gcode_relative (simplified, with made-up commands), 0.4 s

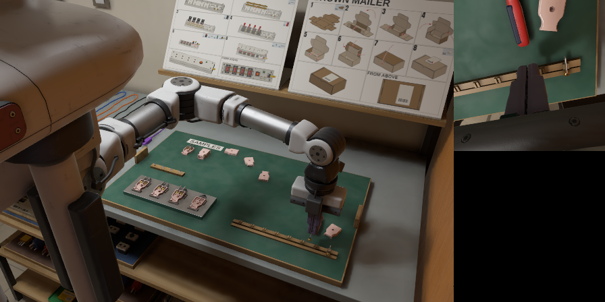R 564 -370 864, 0 0 -100, -1 -100 0, 0. Base. Camera -130 -481 1505, 76 37 -54, 43 -90 0

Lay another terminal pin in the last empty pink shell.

G91 G1 X9.8 Y97.2 Z11.5 A0.0 B0.0 C0.0 S0.0
